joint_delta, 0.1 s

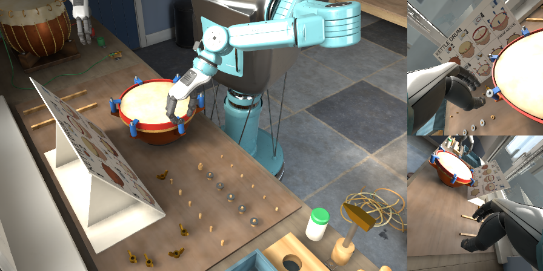R joints 68 71 -34 107 99 -80 -21, 498 -330 212, 0 0 -100, 62 79 0, 60, tips 15 9 124, 21 84 125, 4 84 125. L joints 136 53 -123 121 67 -57 71, 548 217 182, 3 -2 -100, -99 10 -3, 28, tips 15 -26 124, 23 -68 126, 7 -68 125. Torso joints 189. Base. Camera 1046 800 790, -52 -53 -67, -71 71 -1

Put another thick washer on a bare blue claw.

R500499500500499500500501t500500500i500499500m500500500 L452565495472477543411501t500500500i500499500m500500500 B500500500
